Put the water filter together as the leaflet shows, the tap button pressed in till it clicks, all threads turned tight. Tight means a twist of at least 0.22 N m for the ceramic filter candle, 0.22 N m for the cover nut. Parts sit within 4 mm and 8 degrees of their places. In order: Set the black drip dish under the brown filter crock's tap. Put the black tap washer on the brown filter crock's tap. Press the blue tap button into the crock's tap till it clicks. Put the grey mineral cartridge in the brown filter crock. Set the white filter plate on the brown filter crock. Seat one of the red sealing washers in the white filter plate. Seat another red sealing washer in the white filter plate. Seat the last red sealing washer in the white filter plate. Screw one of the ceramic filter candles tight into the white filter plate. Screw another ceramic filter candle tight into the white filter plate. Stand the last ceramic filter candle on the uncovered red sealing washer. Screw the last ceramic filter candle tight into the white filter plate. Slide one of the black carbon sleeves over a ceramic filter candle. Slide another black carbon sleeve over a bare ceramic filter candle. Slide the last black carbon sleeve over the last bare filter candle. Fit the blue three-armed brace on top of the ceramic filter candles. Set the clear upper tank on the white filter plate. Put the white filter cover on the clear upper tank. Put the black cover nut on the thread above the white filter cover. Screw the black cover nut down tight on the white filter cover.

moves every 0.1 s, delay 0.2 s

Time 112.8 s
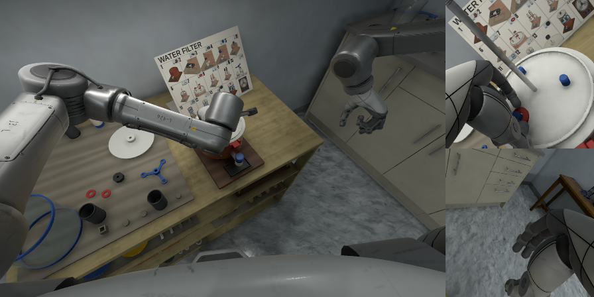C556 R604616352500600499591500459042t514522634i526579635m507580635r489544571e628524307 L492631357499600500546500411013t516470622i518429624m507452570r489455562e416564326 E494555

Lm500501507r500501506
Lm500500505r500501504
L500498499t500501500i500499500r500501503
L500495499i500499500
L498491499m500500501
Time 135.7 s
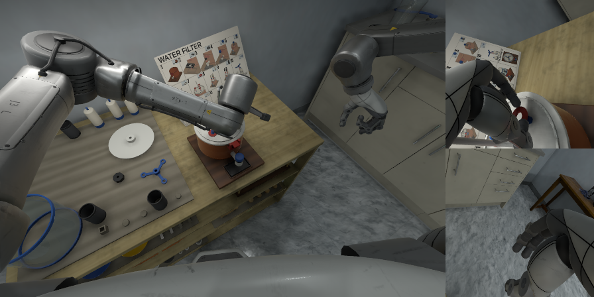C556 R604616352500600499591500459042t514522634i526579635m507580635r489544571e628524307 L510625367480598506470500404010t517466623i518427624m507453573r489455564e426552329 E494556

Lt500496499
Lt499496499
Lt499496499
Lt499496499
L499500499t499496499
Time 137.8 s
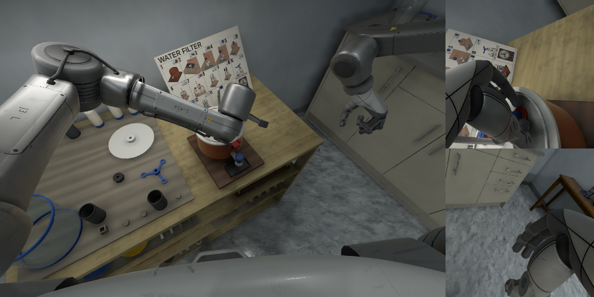C556 R604616352500600499591500459042t514522634i526579635m507580635r489544571e628524307 L510631367480598506471500404010t517467623i518428623m507453573r489456565e426557329 E494555

Lt500498500i500502500
Lt500500501i500501500
Lt500501500i500499500
hold
Lt500502500i500498500
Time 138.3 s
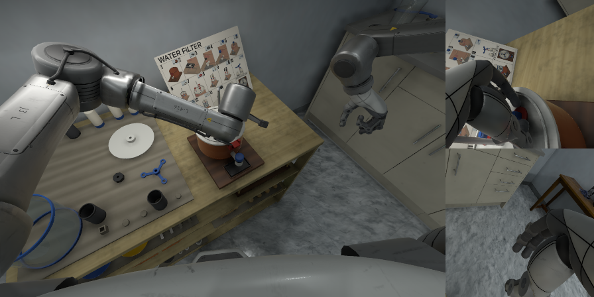C556 R604616352500600499591500459042t514522634i526579635m507580635r489544571e628524307 L510631367480598506471500404010t517467623i518428624m507453573r489456565e426557329 E494555

Lt499505500i500496500m500500502r500500502
Lt499508500i499493500m500500503r500501503
Li499493500m500500505r500501504
Li499496500m500500504r500501504
Li500499500m500500504r500500503
L499497499t500501500r500500502
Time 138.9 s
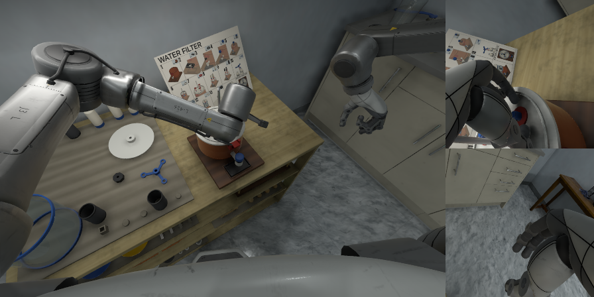C556 R604616352500600499591500459042t514522634i526579635m507580635r489544571e628524307 L510631367480598506471500404022t515475623i517420623m507453577r489457568e426557329 E494555

L499493499
L500483499r500500501e499488501
L500471499i500501500e500478502
L499472498i500502500
L499486498i500503500
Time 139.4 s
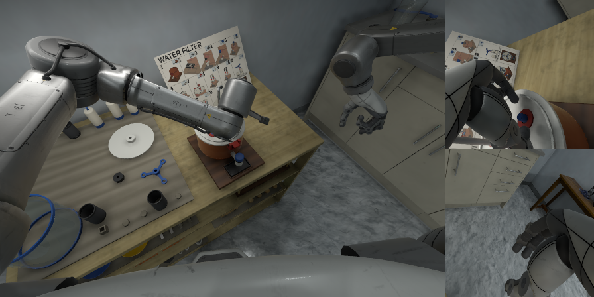C556 R604616352500600499591500459042t514522634i526579635m507580635r489544571e628524307 L510626367480598506471500404023t515476623i517420623m507453580r489457571e426555329 E494555

L499496499i500502500
hold
hold
Lt500501501i500499502m500500501
Lt498506506i500491508m499499512
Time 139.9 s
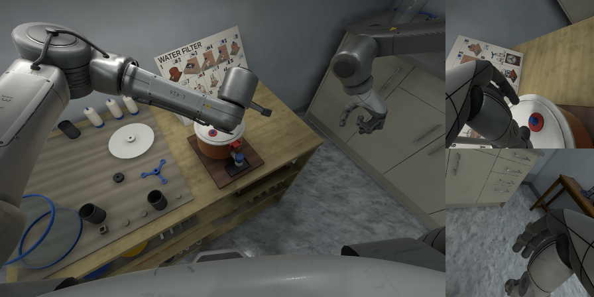C556 R604616352500600499591500459042t514522634i526579635m507580635r489544571e628524307 L510620367480598506471500404022t515476623i517422623m507453580r489457571e425549330 E494555

Lt496518511i502478512m498485537
Lt495528510i506471509m499461550
Lt495526505i505476503m501439540
Li506489499m502455518
Lt499508498i504497499m501473502
Lm500489499
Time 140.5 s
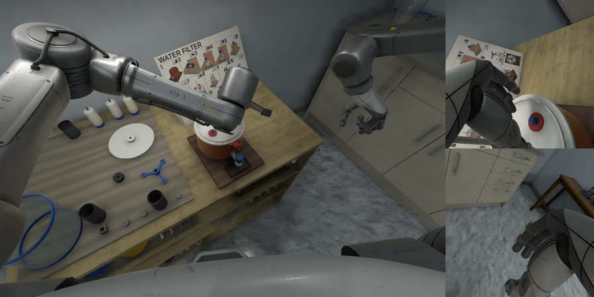C556 R604616352500600499591500459042t514522634i526579635m507580635r489544571e628524307 L510620367480598506471500404082t510503635i522391636m505417632r489457571e425549330 E494556

Lm500493500
hold
L499485499t501493501i500498499m500507500
L499462499t502490501i500502499m500511500
L499445499t502488501i501505499m500512500e497464499
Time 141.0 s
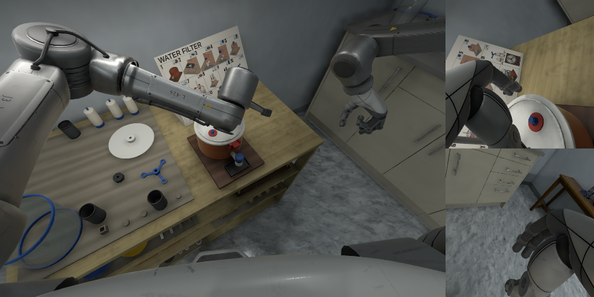C556 R604616352500600499591500459042t514522634i526579635m507580635r489544571e628524307 L510620367480598506471500404104t509511633i525392636m507387635r489457571e425549330 E494556

L499438499t502489500i501506499m500510500e499460498
L495440500500500500500t502490500i500507499m500510500e495464496
L488449503t502489500i500508500m500511500e488469494
L475464509499500499500t502490500i500510500m500510500e476478491
L462477515499500498500t501496500i500511500m500505500
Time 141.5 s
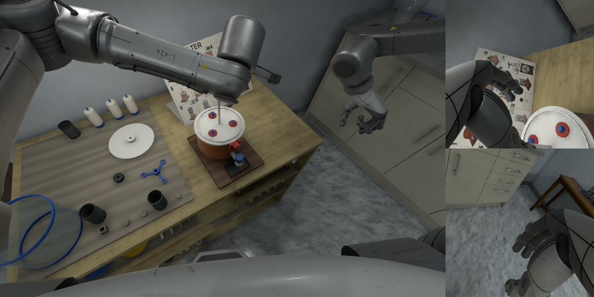C556 R604616352500600499591500459042t514522634i526579635m507580635r489544571e628524307 L509594367480598507470501404076t511494634i526400636m507404635r489457571e422532329 E494555

L452491519500500498500t501497500i500504500m500503500
L445503521499501497500t500498500i500504500
L444513521499501497500i500501500m500502500
L444518522500500497500t500494500i500504500m500504500r500500497e459515482
L446521521499500497500t500499500i500502500m500501500r499500500e465513482
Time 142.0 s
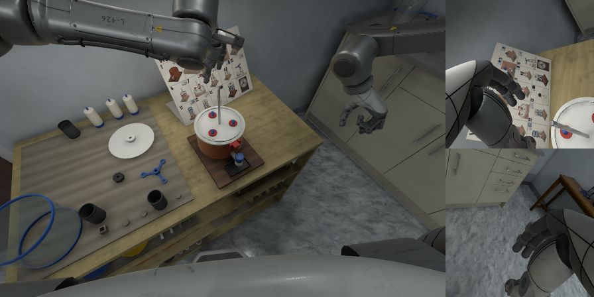C556 R604616352500600499591500459042t514522634i526579635m507580635r489544571e628524307 L489584376484599505470500405057t513485634i526411636m507413635r489457571e403528322 E494555

L446522521499501498500t500501500r500500501
L446522521500501498500m500498500
L446522521500500497500
L445522520500500497500
L445522520500501497500e484510487
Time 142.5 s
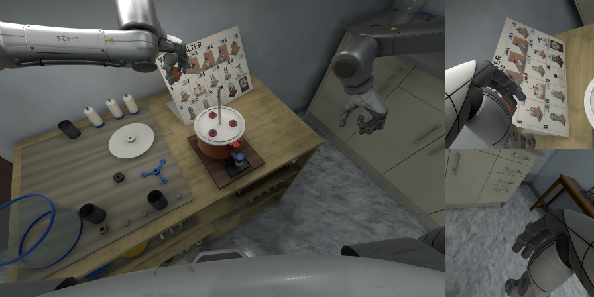C556 R604616352500600499591500459042t514522634i526579635m507580635r489544571e629524307 L459595388489599504468500405053t513484634i526415636m507415635r489457572e383536311 E494556

L446522521499501497500
L447524521499500497500
L448525520500500497500
L449527519500500498500
L450528520500500498500
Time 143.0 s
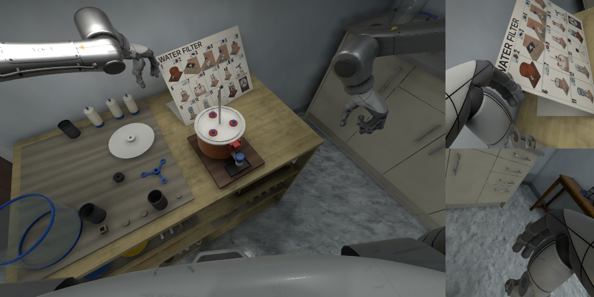C556 R604616352500600499591500459042t514522634i526579635m507580635r489544571e629524307 L430608400494600502467500406054t513484634i526415636m507414635r489457572e373541303 E494556

L450529520500501498500
L454529518500501498500e512517510
L461527515500500498500
L472521510
L484515505
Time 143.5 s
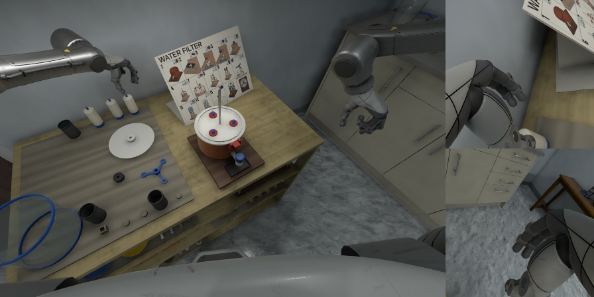C556 R604616352500600499591500459042t514522634i526579635m507580635r489544571e629524307 L403625411499600500465500406054t513484634i526415636m507414635r489457572e375550304 E494556

L493508502
hold
hold
hold
hold
